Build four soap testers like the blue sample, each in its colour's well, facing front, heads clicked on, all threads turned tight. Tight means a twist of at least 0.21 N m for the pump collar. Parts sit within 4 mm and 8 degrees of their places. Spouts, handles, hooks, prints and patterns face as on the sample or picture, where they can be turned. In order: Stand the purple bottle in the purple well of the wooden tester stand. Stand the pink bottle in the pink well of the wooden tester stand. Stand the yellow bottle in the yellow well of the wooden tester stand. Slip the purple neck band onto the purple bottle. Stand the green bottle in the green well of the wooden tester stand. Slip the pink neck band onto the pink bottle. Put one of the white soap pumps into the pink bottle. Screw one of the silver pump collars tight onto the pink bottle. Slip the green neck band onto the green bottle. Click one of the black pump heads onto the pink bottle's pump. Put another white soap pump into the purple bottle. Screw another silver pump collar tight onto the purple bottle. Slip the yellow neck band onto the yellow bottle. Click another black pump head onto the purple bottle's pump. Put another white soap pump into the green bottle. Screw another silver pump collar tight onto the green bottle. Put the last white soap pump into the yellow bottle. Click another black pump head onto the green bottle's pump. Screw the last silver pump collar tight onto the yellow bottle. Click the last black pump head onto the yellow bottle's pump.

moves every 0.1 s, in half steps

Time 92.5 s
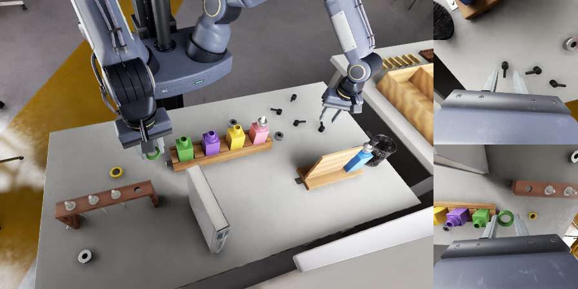C556 R470631329500600500409500458035e436528385 L612662385500600500402500518033e573554433

R585500579 L501516503498498499500
R568508564
R550512548 L496500500500498500500
R525514526
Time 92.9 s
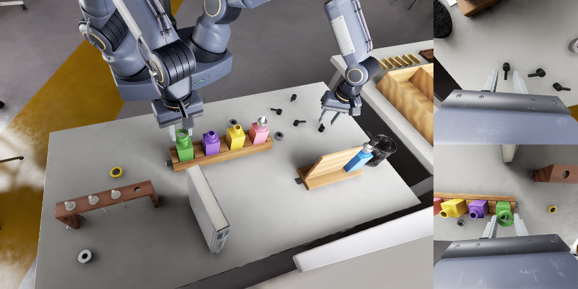C556 R485633343500600500410500457035e443527390 L612664385500600500401500517033e574556433

R508512511
R501506503
hold
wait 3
R496500500
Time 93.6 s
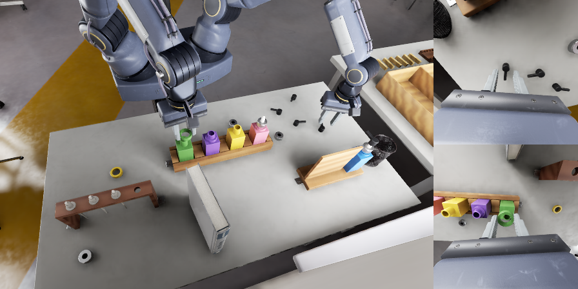C556 R487634345500600500410500457035e444528390 L612664385500600500401500517033e574556432

R494500499 L496496500
hold
hold
hold
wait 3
